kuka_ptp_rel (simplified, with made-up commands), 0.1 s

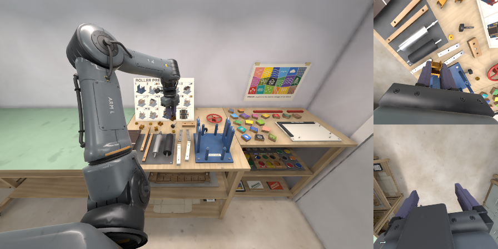R joints -18 139 35 110 -78 45 138, 420 -330 259, 0 0 -100, 0 -100 0, 94. L joints 13 145 -58 95 -49 50 28, 159 725 202, 0 0 -100, 77 64 0, 25. Torso joints 558. Base. Head 83 36. Camera 171 87 603, 10 80 -59, 99 -12 0

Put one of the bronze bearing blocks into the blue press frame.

R: PTP_REL {A1 -0.03, A2 -0.03, A3 0.00, A4 0.03, A5 0.04, A6 -0.05, A7 0.04}
L: PTP_REL {A1 0.15, A2 -0.77, A3 2.42, A4 -0.14, A5 -2.43, A6 -0.55, A7 -3.82}
L: GRIP(0.1)
